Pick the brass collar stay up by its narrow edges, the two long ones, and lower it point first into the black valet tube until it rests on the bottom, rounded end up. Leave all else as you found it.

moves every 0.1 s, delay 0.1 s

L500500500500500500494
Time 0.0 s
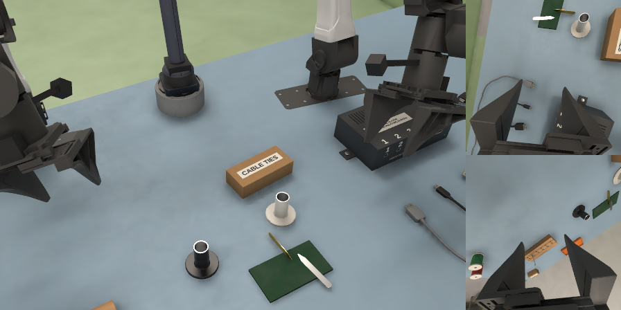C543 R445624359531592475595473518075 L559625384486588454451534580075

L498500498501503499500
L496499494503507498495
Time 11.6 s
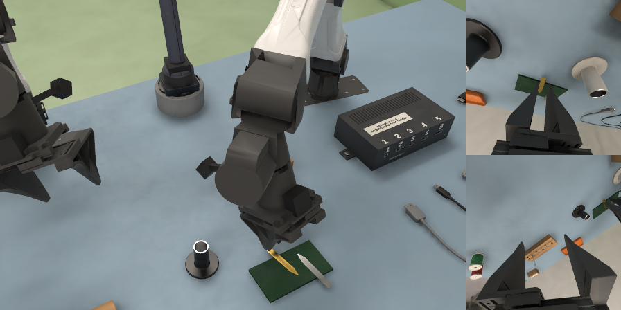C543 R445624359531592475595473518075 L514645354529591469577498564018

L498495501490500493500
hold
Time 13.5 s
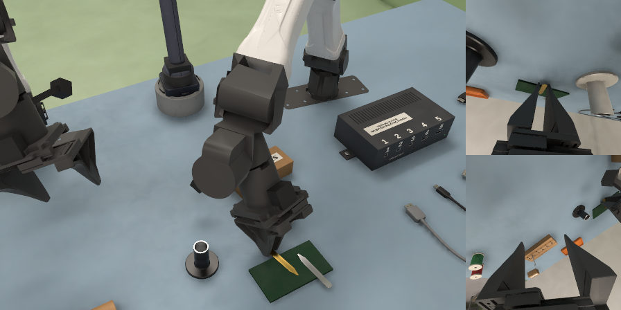C543 R445624359531592475595473518075 L515649353538583459575499566015

hold
L504511502502499499497
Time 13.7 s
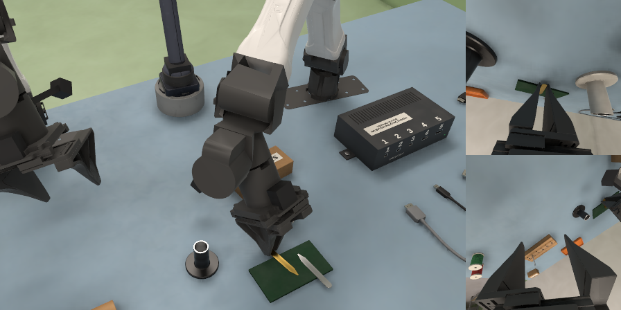C543 R445624359531592475595473518075 L515649353538583459575498566012

hold
L504511502502499499497
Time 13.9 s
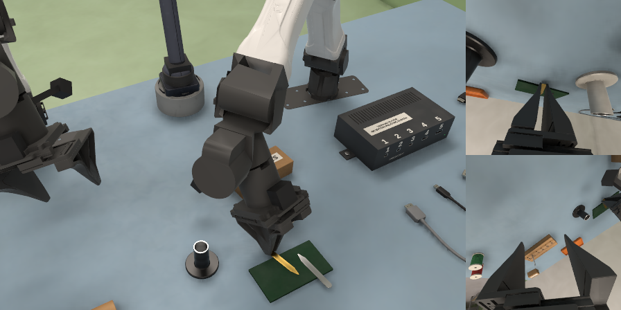C543 R445624359531592475595473518075 L515649353538583459575498566009

hold
hold
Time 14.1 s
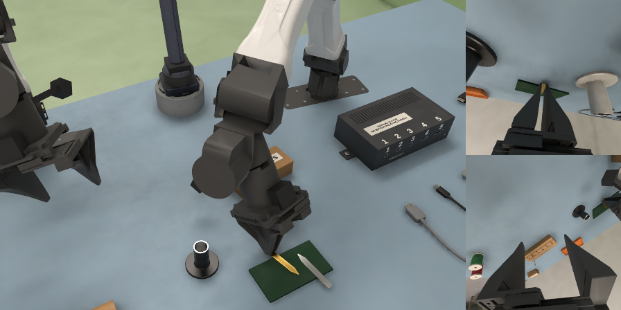C543 R445624359531592475595473518075 L515649353538583459575498566008

hold
L503499499499499500500
L501487496498499501500
L501480496497499501500
L500473496
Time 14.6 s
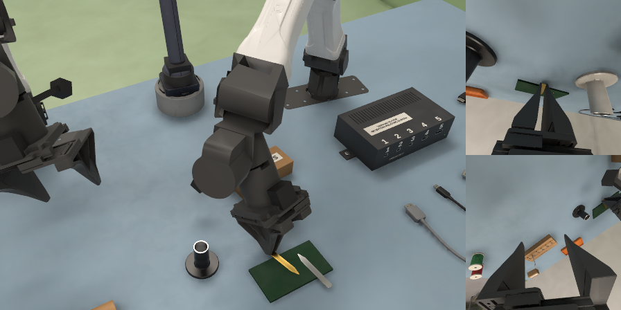C543 R445624359531592475595473518075 L515648353539583459575498567008

L497465494498499504500
L494459493500498508500
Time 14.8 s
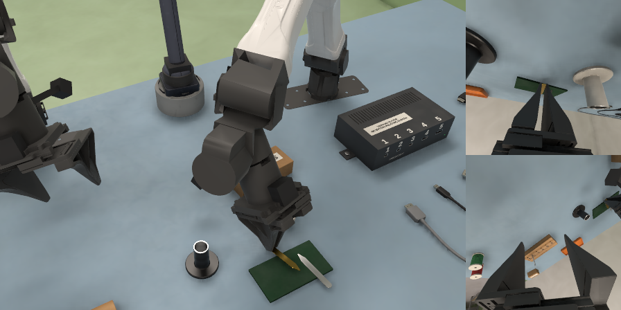C543 R445624359531592475595473518075 L515645353539583460575497567008

L489465497504496513500
L486474502507495516500
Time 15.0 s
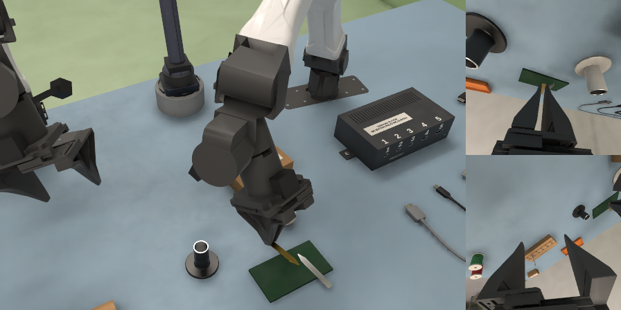C543 R445624359531592475595473518075 L513639352534586462574500568008

L485484505509494518500
L484491506509493519500
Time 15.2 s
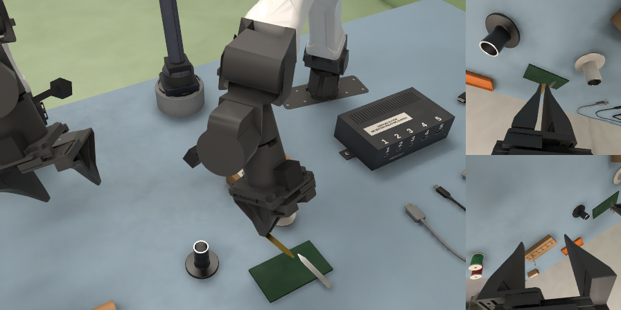C543 R445624359531592475595473518075 L511635353526591467571505570008

L484498507510493519500
L484501508511492519500
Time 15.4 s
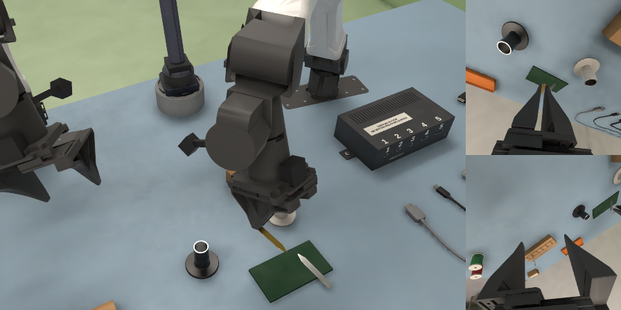C543 R445624359531592475595473518075 L508634354516595472568509573008

L484501507511492519500
L484500506510492519500
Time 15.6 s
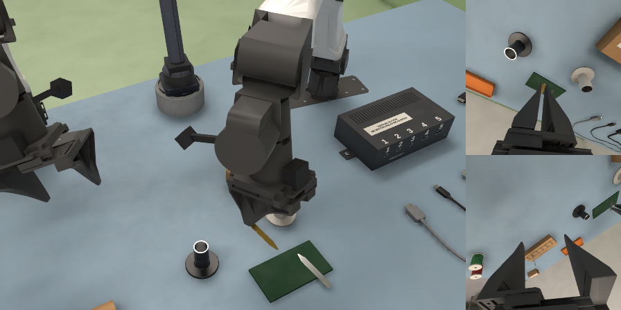C543 R445624359531592475595473518075 L505634356507598479564512576008

L484498505510492519500
L484497505510492519500
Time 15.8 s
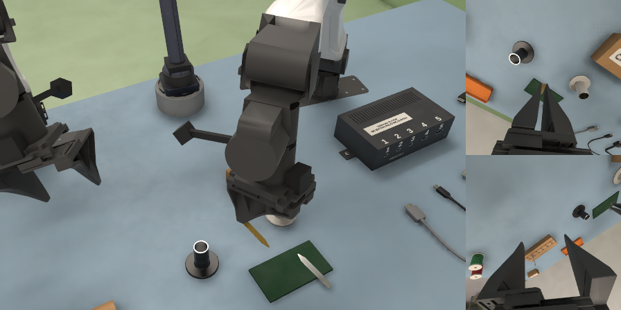C543 R445624359531592475595473518075 L502634357497599485559514580008

L485497506511492519500
L487498506512491519500
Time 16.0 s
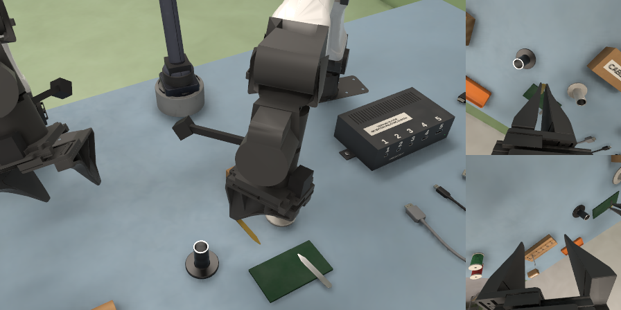C543 R445624359531592475595473518075 L500633358486599490554516583008

L488499507513491518500
L489500507513491518500
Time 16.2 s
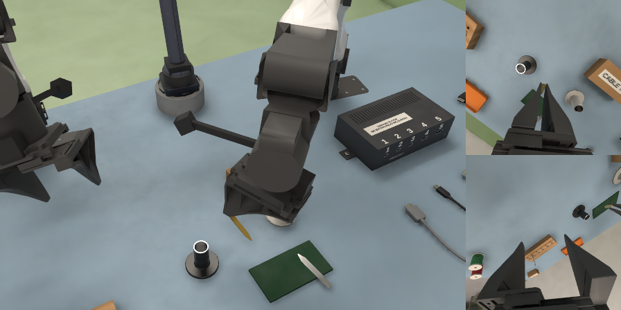C543 R445624359531592475595473518075 L498632359476597495548516586008

L490499507513491518500
L490498506514491518500
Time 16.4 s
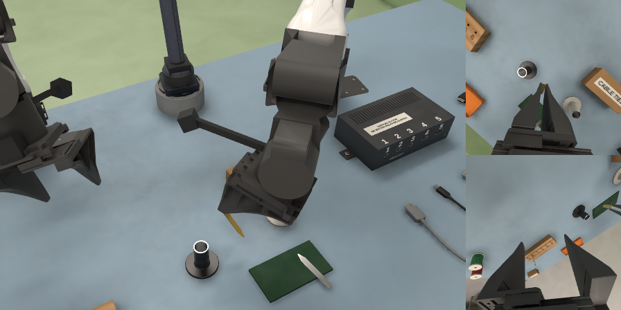C543 R445624359531592475595473518075 L496631360466594500542516589008

L490496503513491518500
L491494501513491518500
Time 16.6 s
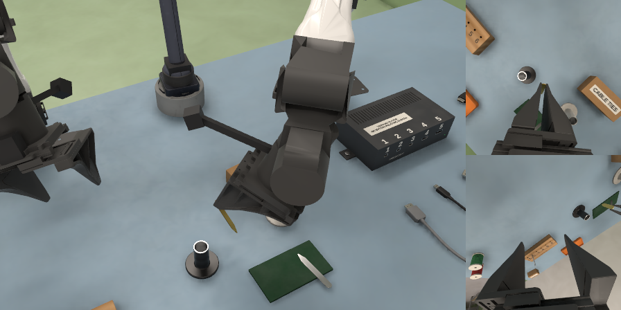C543 R445624359531592475595473518075 L494630360456590504536514592008

L492492500512491518500
L493491499512491518500
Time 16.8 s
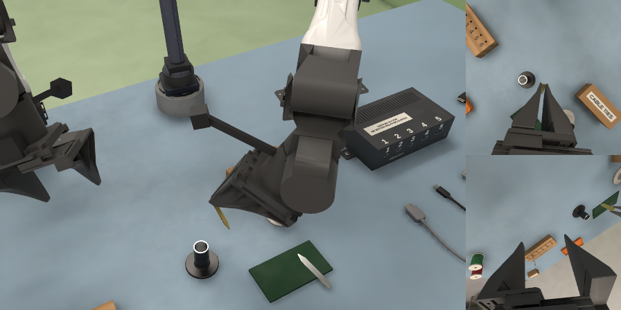C543 R445624359531592475595473518075 L492628360447584507530512595008

L495491499512491518500
L497491498512491518500
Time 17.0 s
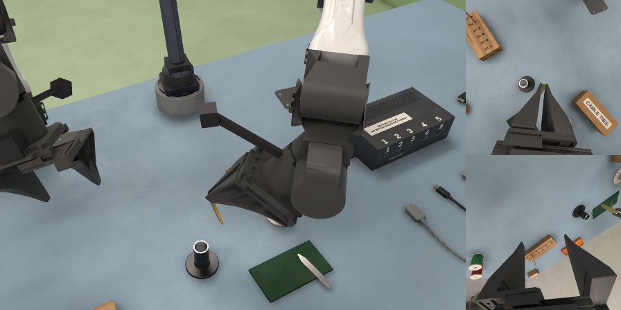C543 R445624359531592475595473518075 L491625360438578509525509597008

L498491496513492519500
L499491495513492518500
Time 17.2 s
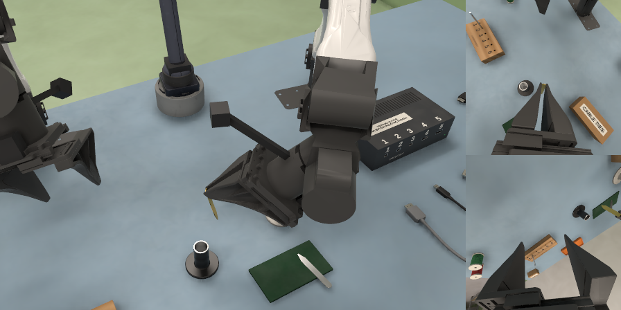C543 R445624359531592475595473518075 L491623360430570510519505598008

L500493496511493516500
L501494497509494512500
